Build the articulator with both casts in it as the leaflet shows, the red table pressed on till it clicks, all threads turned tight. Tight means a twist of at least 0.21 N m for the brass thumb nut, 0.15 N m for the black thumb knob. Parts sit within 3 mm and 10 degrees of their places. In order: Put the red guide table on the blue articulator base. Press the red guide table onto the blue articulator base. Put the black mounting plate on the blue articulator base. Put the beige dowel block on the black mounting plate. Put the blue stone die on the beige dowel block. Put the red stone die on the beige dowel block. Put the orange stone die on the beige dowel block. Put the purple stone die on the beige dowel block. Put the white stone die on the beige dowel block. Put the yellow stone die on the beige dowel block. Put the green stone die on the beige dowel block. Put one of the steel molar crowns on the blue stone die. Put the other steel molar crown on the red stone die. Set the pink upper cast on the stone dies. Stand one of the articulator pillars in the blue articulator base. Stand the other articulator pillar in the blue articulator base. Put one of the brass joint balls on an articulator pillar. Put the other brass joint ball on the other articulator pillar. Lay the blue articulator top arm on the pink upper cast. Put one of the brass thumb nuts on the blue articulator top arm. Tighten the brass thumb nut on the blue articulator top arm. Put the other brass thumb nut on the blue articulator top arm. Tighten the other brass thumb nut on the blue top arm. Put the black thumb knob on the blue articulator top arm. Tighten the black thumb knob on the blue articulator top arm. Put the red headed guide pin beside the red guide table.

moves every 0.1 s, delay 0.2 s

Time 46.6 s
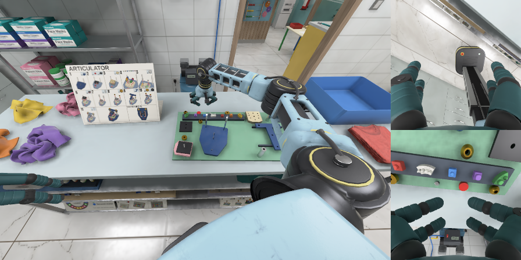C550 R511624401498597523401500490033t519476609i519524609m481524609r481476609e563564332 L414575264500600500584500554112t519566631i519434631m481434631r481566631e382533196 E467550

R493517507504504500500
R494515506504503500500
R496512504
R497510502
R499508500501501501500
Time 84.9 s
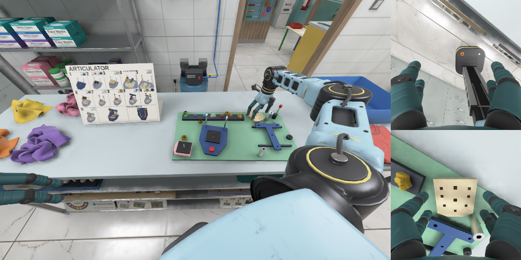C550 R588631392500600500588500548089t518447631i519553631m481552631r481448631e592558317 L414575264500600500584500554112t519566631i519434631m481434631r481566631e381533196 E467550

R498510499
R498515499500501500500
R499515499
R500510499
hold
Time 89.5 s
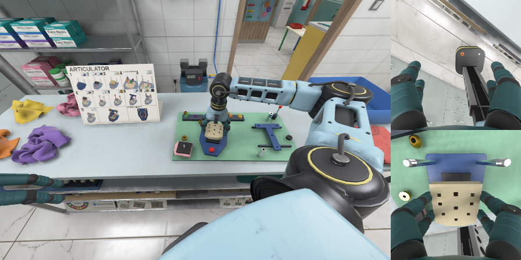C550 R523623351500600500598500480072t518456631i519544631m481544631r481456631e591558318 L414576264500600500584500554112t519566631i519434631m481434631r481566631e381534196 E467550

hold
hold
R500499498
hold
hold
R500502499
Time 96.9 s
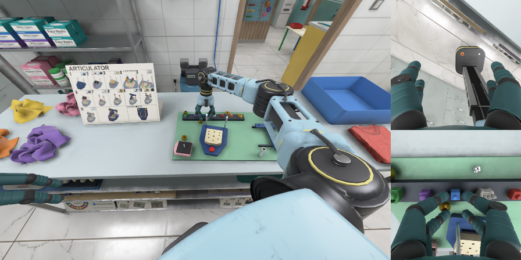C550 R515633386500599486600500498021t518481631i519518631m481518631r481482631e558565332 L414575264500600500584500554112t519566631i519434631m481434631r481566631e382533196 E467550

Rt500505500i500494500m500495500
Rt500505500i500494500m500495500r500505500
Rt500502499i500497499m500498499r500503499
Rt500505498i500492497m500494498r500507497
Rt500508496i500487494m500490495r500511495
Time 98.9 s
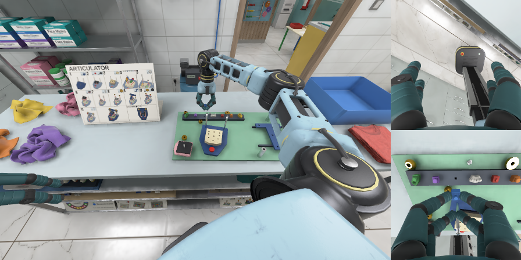C550 R515612386500599486600500497010t518487631i519513631m481507629r481495628e562558332 L414575264500600500584500554112t519566631i519434631m481434631r481566631e382533196 E467550

R505473453499508499500
R507481441499510498500
R507490436498511498500
R506507441498510498500
R505524451498508498500
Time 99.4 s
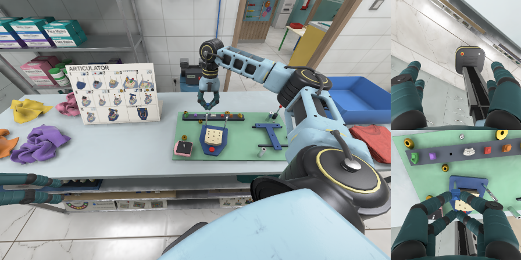C550 R516601367500599488599498486010t518487631i519513631m481507629r481495628e577555328 L414575264500600500584500554112t519566631i519434631m481434631r481566631e381533196 E467550

R503539468498505499500e514505492
R502545484
R501541494
R501531497499501500500
R501518498
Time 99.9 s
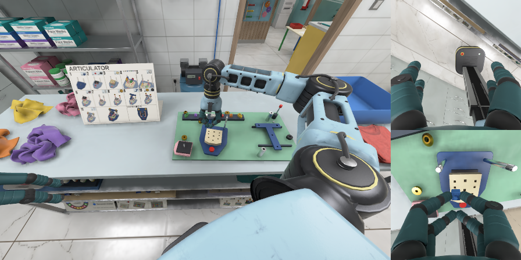C550 R517616354501599486598496479010t518487631i519513631m481507629r481495628e583557324 L414575264500600500584500554112t519566631i519434631m481434631r481566631e381533196 E467550

hold
hold
hold
hold
R500502499501500502500
R500505498502500503500
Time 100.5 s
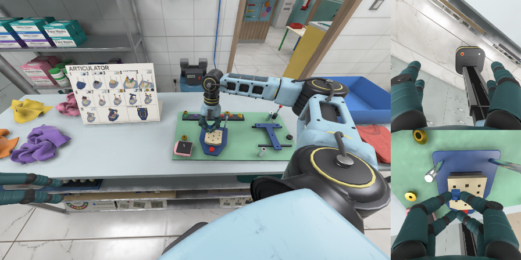C550 R517620354501599485598496478010t518487631i519513631m481507629r481495628e583558324 L414575264500600500584500554112t519566631i519434631m481434631r481566631e381533196 E467550

R500508498
R500509499
R500508499
R500507499
hold
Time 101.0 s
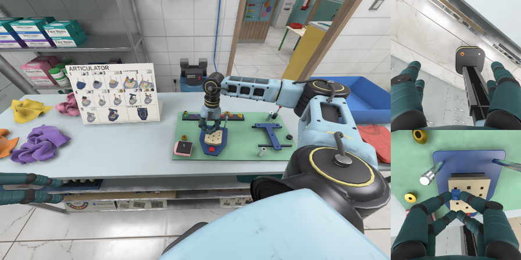C550 R517624354498599487598499478010t518487631i519513631m481507629r481495628e584559323 L414575264500600500584500554112t519566631i519434631m481434631r481566631e381533196 E467550

R501502499
hold
hold
hold
R500503499
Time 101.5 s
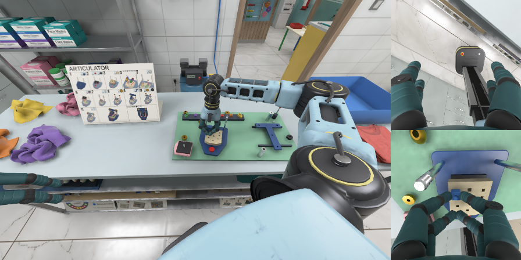C550 R517625354498599487598499478010t518487631i519513631m481507629r481495628e584559323 L414575264500600500584500554112t519566631i519434631m481434631r481566631e381533196 E467550

R500506499
R500506499
hold
hold
hold
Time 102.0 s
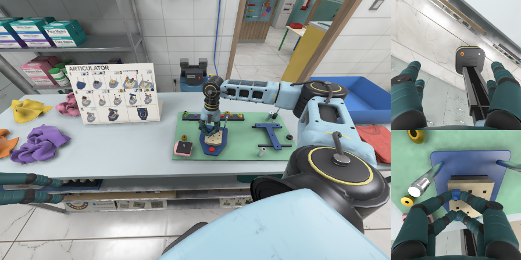C550 R517627354498599487598499478010t518487631i519513631m481507629r481495628e584560323 L414575264500600500584500554112t519566631i519434631m481434631r481566631e381533196 E467550

Rt500506498i500489496m500495498r500505498
Rt500502499i500496498m500498499r500502499
Rt500499500i500501500m500501500r500499500
Rt500497500i500503500m500503500r500497500
Rt500495500i500505500m500505500r500495500
Rt500494500i500506500m500508501r500491501
Rt500497500i500504500m500508502r500491502
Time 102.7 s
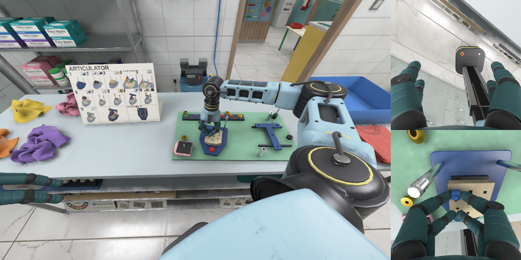C550 R517627354498599487598499478016t518484631i519516631m481509629r481492629e584560323 L414575264500600500584500554112t519566631i519434631m481434631r481566631e381533196 E467550

Ri500501500m500507502r500492502
hold
R501495499r500497501
R501490499m500502500
R500486499
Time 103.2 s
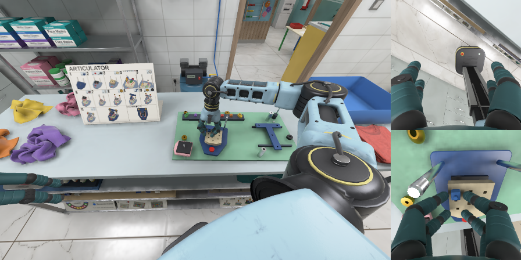C550 R517627354498599487598499478022t518481631i519519631m481518631r481482631e584560323 L414575264500600500584500554112t519566631i519434631m481434631r481566631e381533196 E467550

R500485499r500499500
R500489499
hold
hold
hold
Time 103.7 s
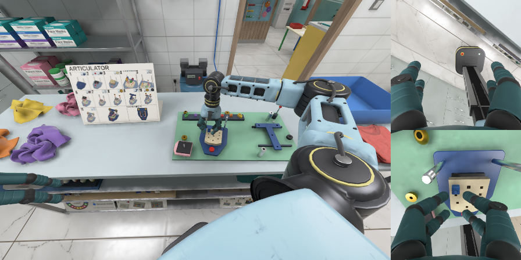C550 R517622354498599487598499478022t518481631i519519631m481519631r481481631e584559323 L414575264500600500584500554112t519566631i519434631m481434631r481566631e381533196 E467550

R500492499
R501483499
R501471499
R503462502500499500500
R508459511500498500500
R516463523500496500500
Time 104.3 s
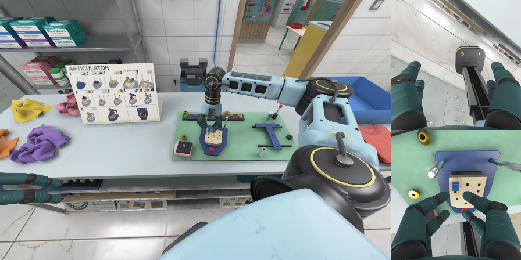C550 R517615354498599487598499478022t518481631i519519631m481519631r481481631e585557323 L414575264500600500584500554112t519566631i519434631m481434631r481566631e381533196 E467550

R526476537499493500500
R534490549499492500500
R538501556500491501500
R539508557500490501500
R535521549501491500500
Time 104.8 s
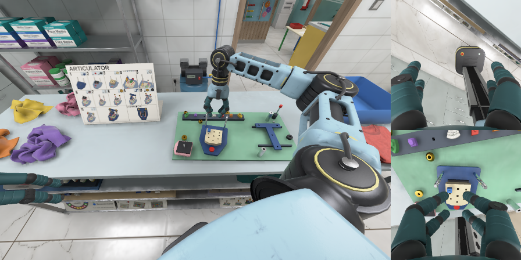C550 R527604368498599486599500486022t518481631i519519631m481519631r481481631e583555324 L414575264500600500584500554112t519566631i519434631m481434631r481566631e381533196 E467550

R528534538501493499500
R518545523e487510506
R509549511502498499500e491509504
R503543503e495510501
R501532499
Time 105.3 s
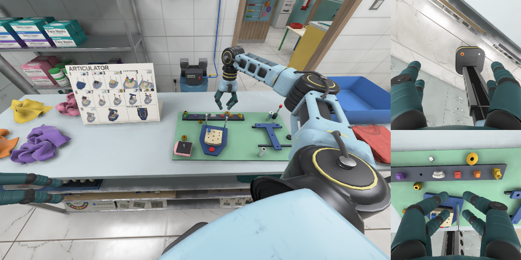C550 R539616385499599485600500497022t518481631i519519631m481519631r481481631e577558327 L414575264500600500584500554112t519566631i519434631m481434631r481566631e381533196 E467550

R500518499
hold
R500503499
hold
hold
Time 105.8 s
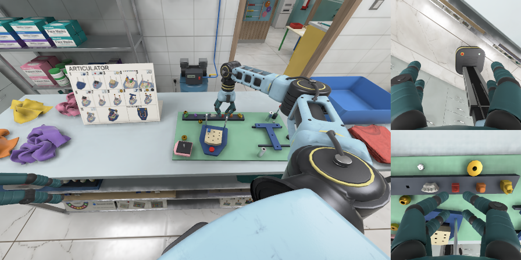C550 R539627386500599486600500497022t518481631i519519631m481519631r481481631e576561327 L414575264500600500584500554112t519566631i519434631m481434631r481566631e381533196 E467550

hold
R500505498
R500510498500499500500
R500515498
R500515499
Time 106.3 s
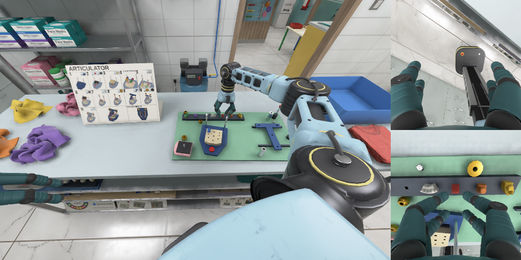C550 R539629386500599486600500497022t518481631i519519631m481519631r481481631e576561327 L414575264500600500584500554112t519566631i519434631m481434631r481566631e381533196 E467550

R500511499
hold
hold
hold
Rt500505500i500494500m500496500r500505500
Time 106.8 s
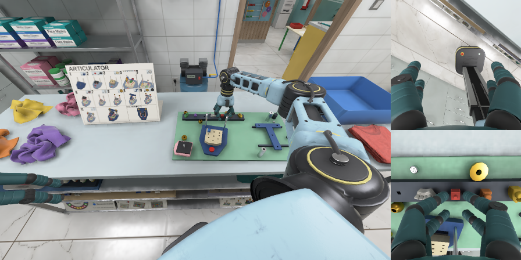C550 R539633386500599486600500498022t518481631i519519631m481519631r481481631e575563327 L414575264500600500584500554112t519566631i519434631m481434631r481566631e381533196 E467550

hold
Rt500505500i500494500m500496500r500505500
Rt500505500i500494500m500496500r500505500
Rt500501500i500499499m500496500r500505500
Ri500499499m500496500
Rt500503499i500495498m500499499r500502499
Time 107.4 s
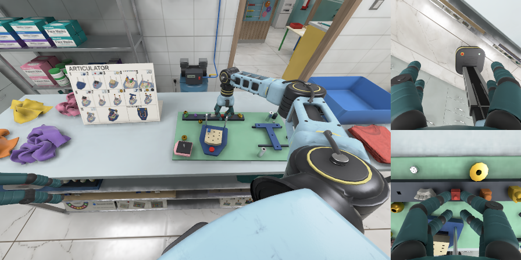C550 R539633386500599486600500498012t518486632i519514632m481514631r481488631e576563327 L414575264500600500584500554112t519566631i519434631m481434631r481566631e381533196 E467550

Rt500507498i500489497m500495498r500505498
Rt500510496i500485494m500491495r500510495
Rt500510496i500484494m500490496r500510495
hold
hold
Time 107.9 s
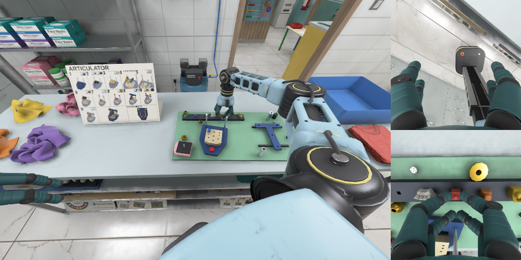C550 R539633386500599486600500498010t518487631i519513631m481507628r481495628e575563327 L414575264500600500584500554112t519566631i519434631m481434631r481566631e381533196 E467550

R500492499
R500483499
R500474499
R500470498
R500467498
R500465496
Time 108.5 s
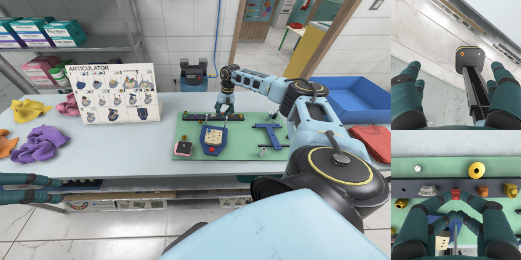C550 R539628386500599487600500498010t518487631i519513632m481507628r481495628e577561327 L414575264500600500584500554112t519566631i519434631m481434631r481566631e381533196 E467550

R497462489500502500500
R495460480500503500500
R492463465499505499500
R488467451499507498500
R485473439499509498500
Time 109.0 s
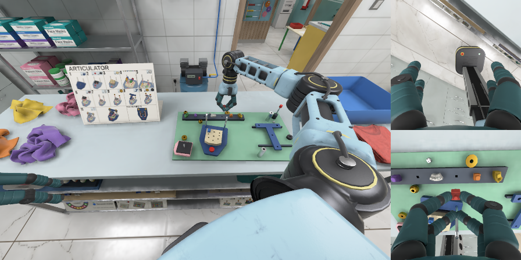C550 R538612382499599487600500496010t518487631i519513632m481507628r481495628e582556324 L414575264500600500584500554112t519566631i519434631m481434631r481566631e381533196 E467550

R483479434499510498500
R484496438498510498500
R487514447498508499500
R492533465498505499500
R496543481498503500500
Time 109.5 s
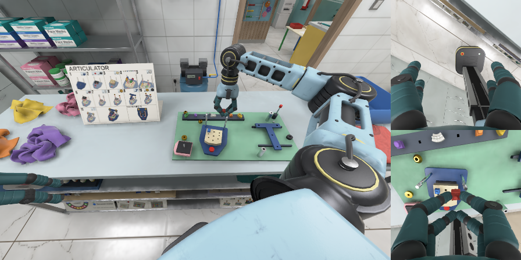C550 R531604358501599488598497483010t518487631i519513632m481507628r481495628e592554318 L414575264500600500584500554112t519566631i519434631m481434631r481566631e381533196 E467550

R498541492
R500532496
R500518498
hold
hold
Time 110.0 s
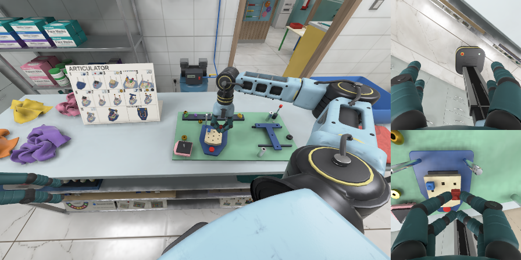C550 R530619351501599486598496479010t518487631i519513632m481507628r481495628e593557317 L414575264500600500584500554112t519566631i519434631m481434631r481566631e381533196 E467550

hold
hold
R501503499501500501500
R501506498502500502500
R501509498
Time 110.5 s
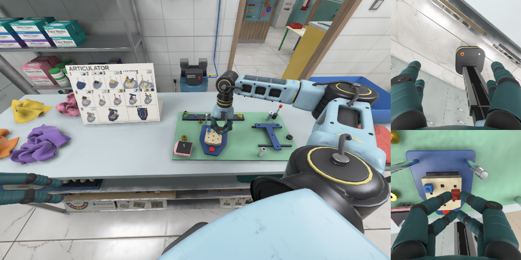C550 R530621351500599486598497479010t518487631i519513632m481507628r481495628e593557317 L414575264500600500584500554112t519566631i519434631m481434631r481566631e381533196 E467550

R500509498
R500508499501500500500
R500507499
R500504499
R500502499
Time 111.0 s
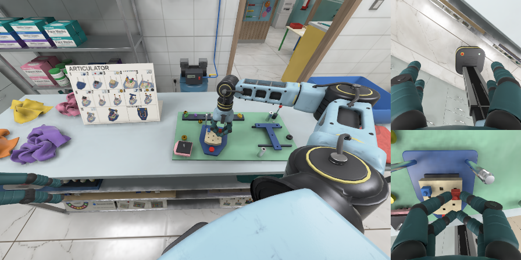C550 R530625351499599488598498479010t518487631i519513632m481507628r481495628e593557316 L414575264500600500584500554112t519566631i519434631m481434631r481566631e381533196 E467550

hold
hold
hold
R500503499
R500506499
R500506499
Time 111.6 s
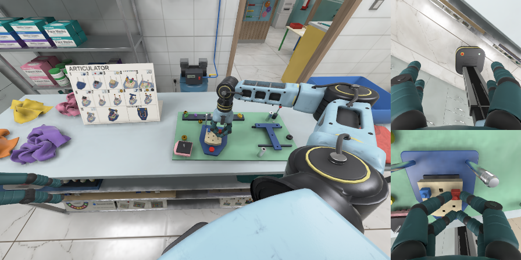C550 R530626351499599488598498479010t518487631i519513632m481507628r481495628e593557316 L414575264500600500584500554112t519566631i519434631m481434631r481566631e381533196 E467550

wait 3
Rt500504498i500492497m500497499r500503499
Rt500501500i500500499m500501500r500500501
Rt500498500i500502500m500502500r500498500
Rt500496500i500504500m500504500r500496500
Rt500494500i500506500m500506501r500492501
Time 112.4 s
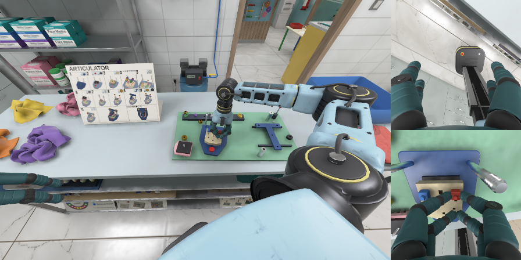C550 R530627351499599488598498479013t518486631i519515632m481508629r481494629e593558316 L414575264500600500584500554112t519566631i519434631m481434631r481566631e381533196 E467550

Rt500494500m500508502r500490502
Rt500495500i500503500m500507502r500491502
Rm500505501
R500497499t500498500i500499500m500503501r500496501
R500492499
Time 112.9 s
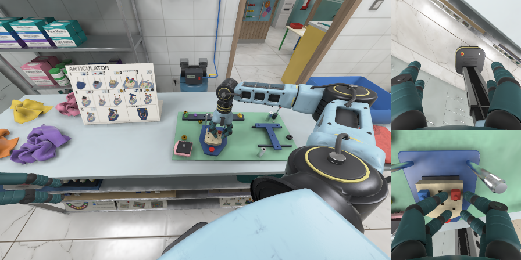C550 R530627351499599488598498479025t518479631i519520632m481517630r481483631e593558316 L414575264500600500584500554112t519566631i519434631m481434631r481566631e381533196 E467550

R500488499t500501500m500502500
R500485499t500502500m500501500
R500487499
Rt500502500
Rt500501500
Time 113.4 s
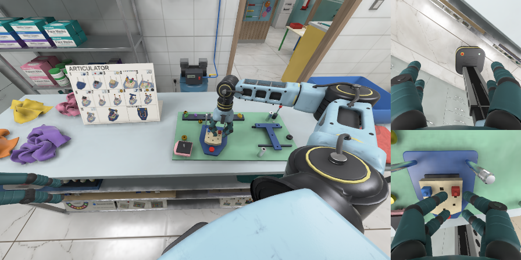C550 R530623351499599488598498479023t518480631i519519632m481519631r481482631e594557316 L414575264500600500584500554112t519566631i519434631m481434631r481566631e381533196 E467550

hold
hold
R500491499t500498500i500502499m500502500r500497500
R501482499
R501470500r500498500
R502461502500499500500i500501500
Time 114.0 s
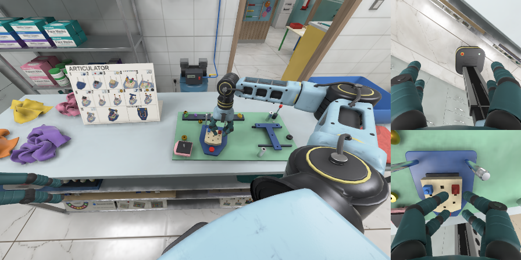C550 R530621351499599488598498479023t518480631i519519631m481519631r481480631e594556316 L414575264500600500584500554112t519566631i519434631m481434631r481566631e381533196 E467550

R509459512500498500500
R516463525499496500500
R526476541499494501500e494495507
R533489553499492501500e489497511
R537500559499491501500e485499513
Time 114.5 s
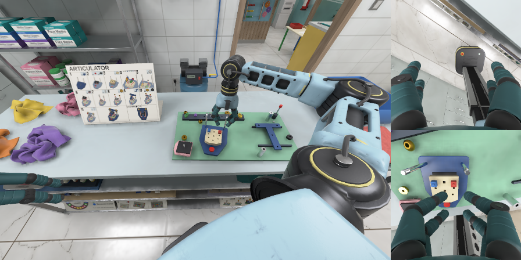C550 R533605357499599488598499482026t518479631i519521631m481521631r481479631e594554316 L414575264500600500584500554112t519566631i519434631m481434631r481566631e381533196 E467550

R538507560500490500500
R534519553501491500500
R528532542501493500500
R518544526
R509549513502498499500
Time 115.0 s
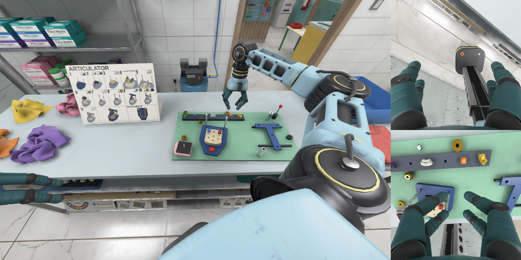C550 R548608380499599485600501495026t518479631i519521631m481521631r481479631e586555322 L414575264500600500584500554112t519566631i519434631m481434631r481566631e381533196 E467550

R503544504502499499500
R501533500
R500519498
hold
hold
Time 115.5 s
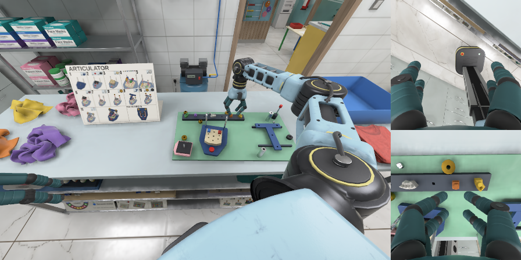C550 R552625386499599485600500498026t518479631i519521631m481521631r481479631e582560324 L414575264500600500584500554112t519566631i519434631m481434631r481566631e381533196 E467550

hold
R500500499
hold
hold
R500505499
R500511498
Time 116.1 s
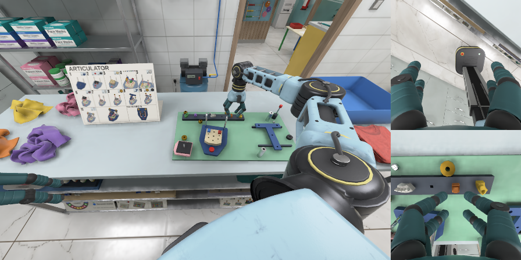C550 R552627386499599486600500498026t518479631i519521631m481521631r481479631e583560324 L414575264500600500584500554112t519566631i519434631m481434631r481566631e381533196 E467550

R500516498
R500517499
R500512499
hold
hold
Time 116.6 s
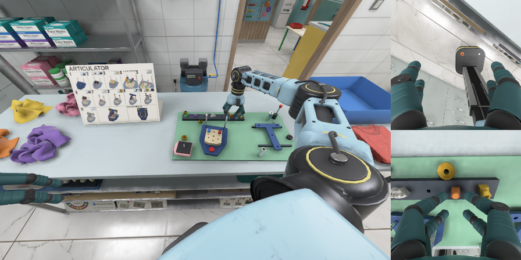C550 R552633386500599486600500498026t518479631i519521631m481521631r481479631e581562324 L414575264500600500584500554112t519566631i519434631m481434631r481566631e381533196 E467550

hold
Rt500505500i500495500m500496500r500505500
hold
Rm500496500r500505500
Rt500505500i500495500m500496500r500505500
Rt500505500i500495500m500496500r500505500
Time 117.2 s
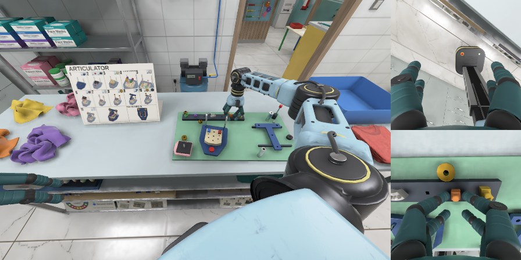C550 R552633386500599486600500498017t518483631i519517631m481517631r481483631e581562324 L414575264500600500584500554112t519566631i519434631m481434631r481566631e381534196 E467550

Rt500505500m500496500r500505500
Rt500499500i500501500m500496500r500504500
Rt500501499i500498499m500499500r500501499
Rt500504498i500493497m500496498r500505497
Rt500508497i500487495m500492496r500509495
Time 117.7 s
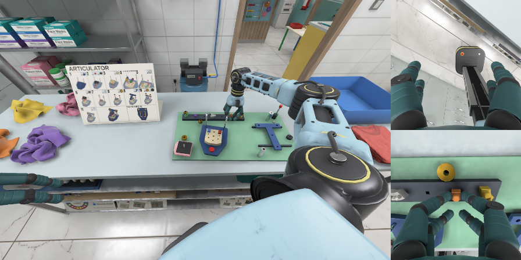C550 R552633386500599486600500498014t518486631i519515631m481512631r481489631e582562324 L414575264500600500584500554112t519566631i519434631m481434631r481566631e381534196 E467550

Rt500510496i500485494m500489495r500511495
Rt500509497i500486495
Ri500487495m500494498r500506498
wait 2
R500491499
R500483499
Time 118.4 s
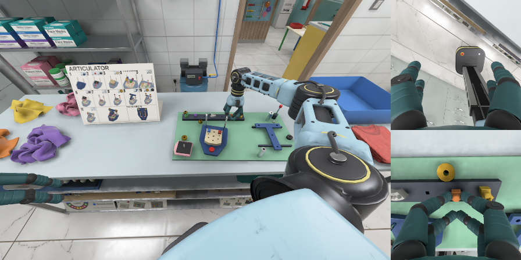C550 R552633386500599486600500498010t518488631i519514631m481507629r481495628e581562324 L414575264500600500584500554112t519566631i519434631m481434631r481566631e381534196 E467550

R500474499
R500469498
R500466498
R500465498
R500464498
